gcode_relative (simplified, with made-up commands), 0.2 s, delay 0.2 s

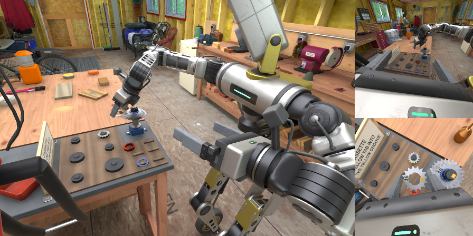R 454 -312 160, 37 -40 -84, -75 -66 -1, 63. L 374 155 324, 23 -97 -7, -94 -20 -27, 110. Base. Camera 573 421 549, -41 -76 -51, -89 46 2

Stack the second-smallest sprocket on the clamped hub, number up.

T1 G91 G1 X-22.9 Y-17.0 Z-1.9 A0.2 B0.1 C-8.5 S53.3
